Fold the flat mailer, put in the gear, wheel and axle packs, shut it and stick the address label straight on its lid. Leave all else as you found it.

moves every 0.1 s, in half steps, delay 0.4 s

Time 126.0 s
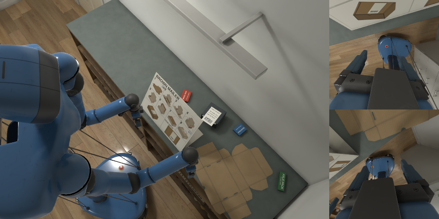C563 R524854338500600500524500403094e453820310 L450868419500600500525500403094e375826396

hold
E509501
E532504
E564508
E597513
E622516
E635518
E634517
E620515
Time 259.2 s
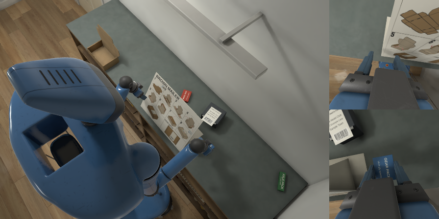C563 R550864368535590527562500421055e470838307 L456859456527594521562500421060e401837383

R460488473
L500500500
hold
hold
hold
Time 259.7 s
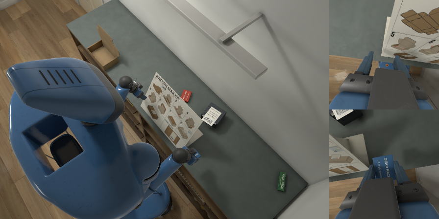C563 R532858355535590527562500421055e453834293 L456858456527594521562500421060e401837383

hold
hold
L497498500
hold
hold
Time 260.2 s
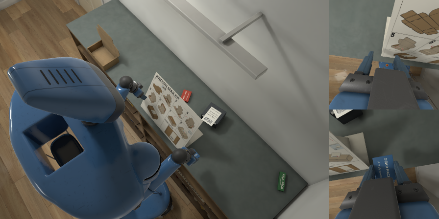C563 R532859356535590527562500421055e453834293 L456859456527594521562500421060e401837383

hold
B500502500
B500505500
B499508500
B499512500
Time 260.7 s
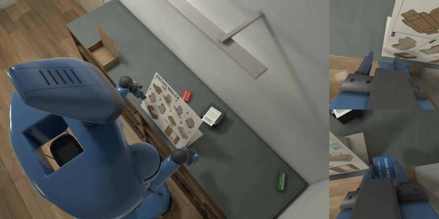C563 R532859356535590527562500421055e453834293 L456858457527594521562500421060e401837383

B498516500
B498520499
B498523499
B498526499
R499500502 B497529500
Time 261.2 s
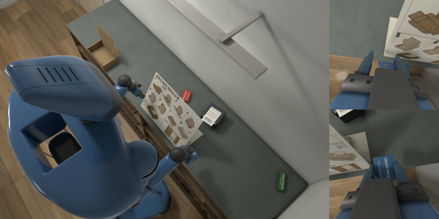C563 R529859359534590527562500421055e449834297 L452858460527594521562500421060e397837387

B497533499
B497536499
B497539499
B496542499
B496544499
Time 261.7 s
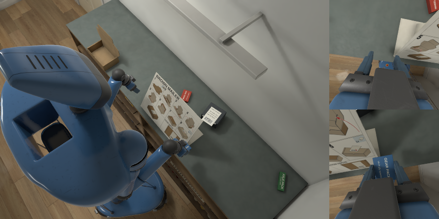C563 R518859370535590527561500421055e439834308 L442858471527594521561500421060e386837398

B496546499
B495548499
L500500500 B495550499
B495552499
B496553499
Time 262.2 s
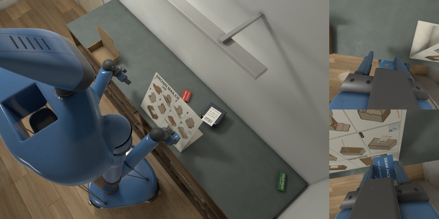C563 R502859387535590527561500421055e422834325 L426858489527594521561500421060e370837416

B495555498
B495556498
B495556499
B495556499
B495557499
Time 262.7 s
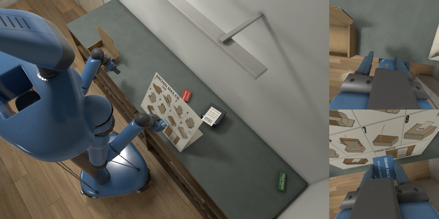C563 R482859408535590527561500421055e402834347 L407858510527594521561500421060e351837437

B495557499
B495556499
B495556498
B495555498
B495554499
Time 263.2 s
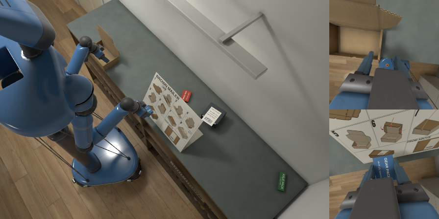C563 R460859431535590527560500420055e380834370 L386858534527594521560500420060e329837461

B495552499
B495551499
B496549499
B496547499
B496544499
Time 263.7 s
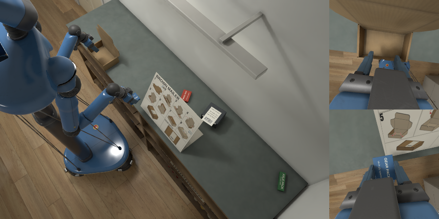C563 R440859454535590526560500420055e359834393 L365859556528594520560500420060e309837484

B496542499
B496540499
B497537499
B497534499
B497531499
